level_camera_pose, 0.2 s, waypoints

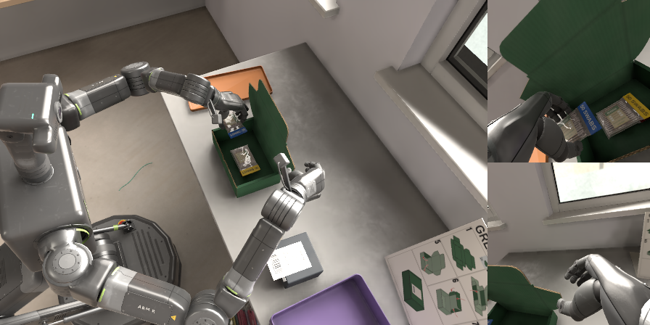R 158 817 448, -16 71 69, 97 0 23, 38, tips 15 21 124, 21 73 125, 4 74 125, -13 74 121, -27 76 109. L -25 932 686, -1 100 0, -90 0 -44, 50, tips 16 -13 124, 21 -78 125, 4 -78 125, -12 -77 122, -28 -75 109. Base. Camera 1817, 1 87 50, 100 -1 0
R539704362484571569597500523038t500500500i500500500m500500500r500500500l500500500 L494733421499600500410500456050t500500500i500500500m500500500r500500500l500500500 B500500500

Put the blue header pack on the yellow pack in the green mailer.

Rm500501500 L500734408500600500408500460036t500493499i500503500m500502500r500501500
